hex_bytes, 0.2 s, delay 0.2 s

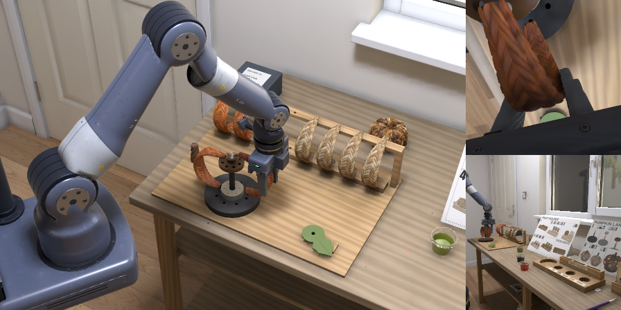R 59 1271 1271, 0 100 0, 51 0 86, 40. Base. Camera 2115, -1 68 73, 100 2 0

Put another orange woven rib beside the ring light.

800800800800800800BA9800800800
